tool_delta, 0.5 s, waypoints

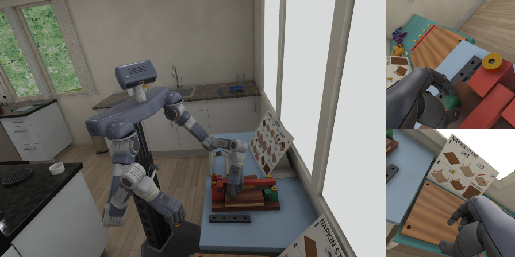R -153 644 572, 0 100 0, 95 0 -32, 18, tips 15 24 125, 16 69 125, 7 44 74, -10 40 66, -22 39 59. L 101 793 848, 0 100 1, 37 -1 93, 22, tips 14 -32 123, 23 -67 125, 6 -70 125, -10 -40 63, -21 -40 57. Base. Camera 887, -6 43 90, 99 13 0

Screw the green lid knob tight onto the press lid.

R500500500500500500499t500499500i500500500m500500500r500500500l500500500 L501498500500500372486t501495498i499504499m500503499r500500501l500500500 B500499500
